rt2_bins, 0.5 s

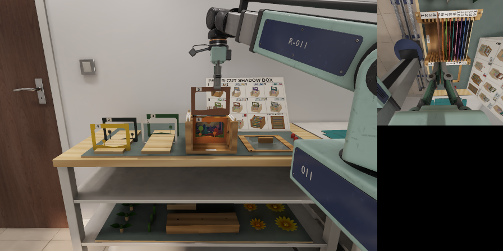R 254 -514 1058, 0 0 -100, -3 -100 0, 1. Base. Camera 371 268 1108, -1 -97 -25, -100 1 -1

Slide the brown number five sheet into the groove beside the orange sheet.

0 128 128 109 128 128 128 255 128 128 128
